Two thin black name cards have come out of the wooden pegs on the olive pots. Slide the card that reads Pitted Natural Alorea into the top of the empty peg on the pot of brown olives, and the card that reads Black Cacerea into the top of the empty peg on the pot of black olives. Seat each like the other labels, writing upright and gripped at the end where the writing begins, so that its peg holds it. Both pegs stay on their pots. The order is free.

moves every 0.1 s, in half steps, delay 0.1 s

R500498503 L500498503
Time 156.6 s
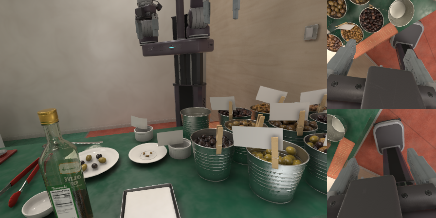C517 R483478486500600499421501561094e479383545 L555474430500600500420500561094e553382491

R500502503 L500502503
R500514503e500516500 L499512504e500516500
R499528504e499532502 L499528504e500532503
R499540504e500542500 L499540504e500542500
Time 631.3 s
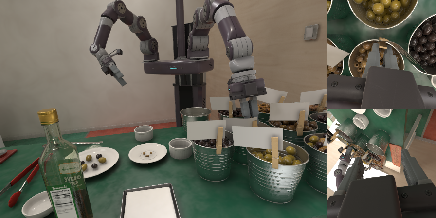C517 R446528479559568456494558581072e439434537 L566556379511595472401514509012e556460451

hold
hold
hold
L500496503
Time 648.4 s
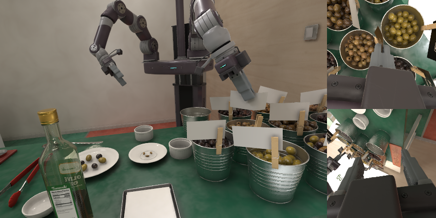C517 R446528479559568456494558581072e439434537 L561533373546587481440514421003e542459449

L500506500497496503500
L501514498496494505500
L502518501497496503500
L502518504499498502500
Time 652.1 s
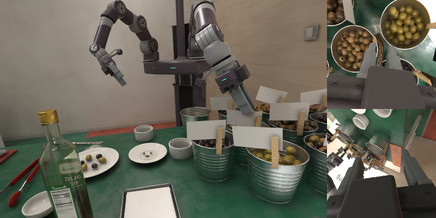C517 R446528479559568456494558581072e439434537 L560542373545587481442512419022e542464448

L508480494
L518492489
L526500483
L531504480498500499478
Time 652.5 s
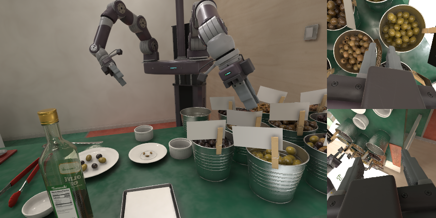C517 R446528479559568456494558581072e439434537 L563539371545587481443512419022e543464447

L526506486
L514506493
L504504501
L500498503
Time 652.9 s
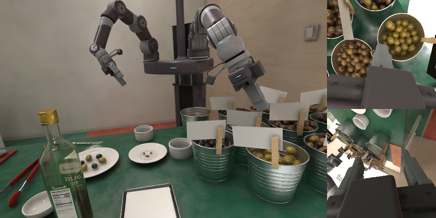C517 R446528479559568456493558581072e439434537 L568541368545587481443512419000e545470445

hold
hold
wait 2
L496500505
L495502506
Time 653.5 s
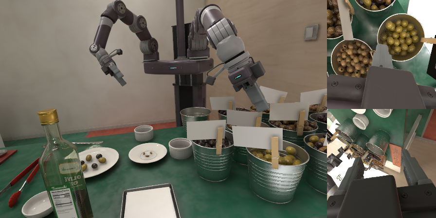C517 R446528479559568456493558581072e439434537 L568541367545587480443512419000e546470445

L503504508
L513506509
L513510509
L506512508
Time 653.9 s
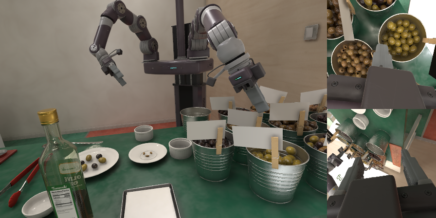C517 R446528479559568456494558581072e439434537 L569542368545587480443511419000e546470445

hold
L500510506503500500500
hold
hold
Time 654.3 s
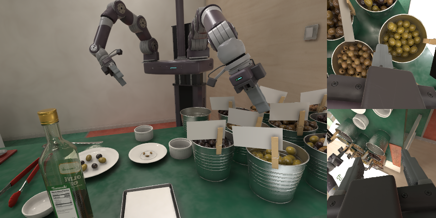C517 R446528480559568456494558581072e439434537 L569542368546587480442512419000e546470445

L503464500
L502426494
L501432493
hold
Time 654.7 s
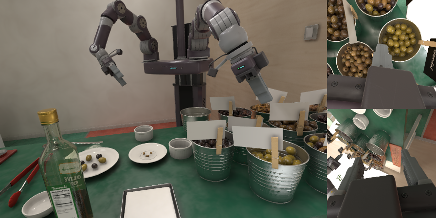C517 R446528479559568456493558581072e439434537 L569533367545587480442512419000e546467446

hold
L500496503
L499498504500500500522
L489510512500498500500
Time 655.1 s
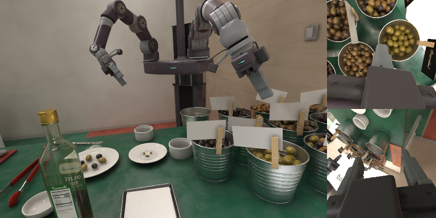C517 R446528479559568456494558581072e439434537 L569532367545587481442512419000e546467446

L476524521500494497500
L465536531500492494500
L460546534500492494500
L468546530501494496500
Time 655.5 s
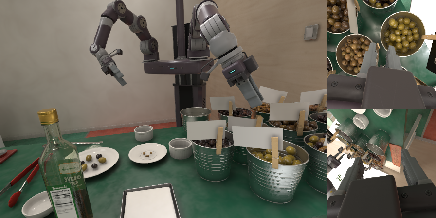C517 R446528479559568456494558581072e439434537 L564538371548586483446514417022e543467446

L479544524500496497500
L490542518500498500500
L501538511
L503532508
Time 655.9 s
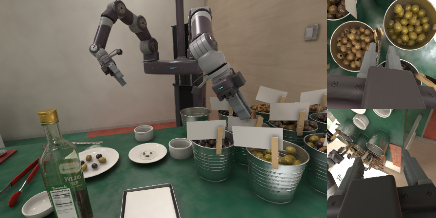C517 R446528479559568456494558581072e439434537 L559548375550585485449515415022e539470447

L502524507
L500510506
hold
L500498503
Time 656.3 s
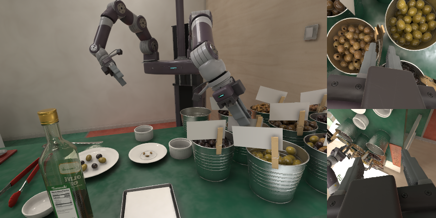C517 R446528479559568456494558581072e439434537 L560553376550585485449515415022e540473446

hold
L500498503500500500478
hold
hold
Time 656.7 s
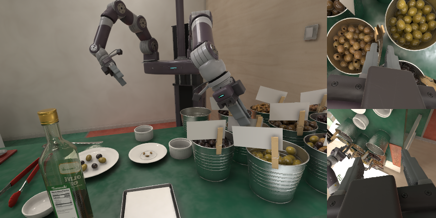C517 R446528479559568456494558581072e439434537 L560553376550585485449515415003e540473446

hold
L500496503
L499492502
L499488502
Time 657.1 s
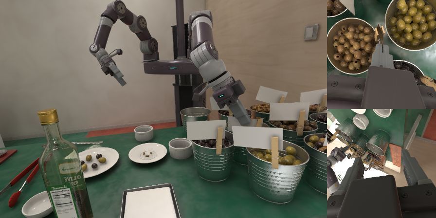C517 R446528479559568456494558581072e439434537 L560553376550585485449515415001e540473446

L499484502502502501500
L499484502502504501500
L499482502502504501500
L500480500502504501500
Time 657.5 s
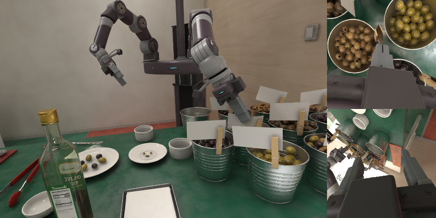C517 R446528479559568456494558581072e439434537 L560550375549586485447515417001e540471446

L502480501503504503500
L500482503
L500480500502504501500
L499480502503504503500
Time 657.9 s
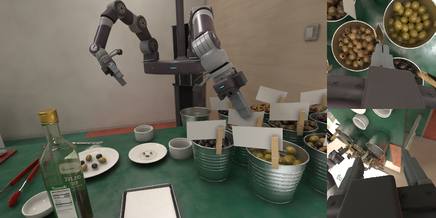C517 R446528479559568456494558581072e439434537 L560547375547587485445516418001e540469446

hold
hold
hold
hold
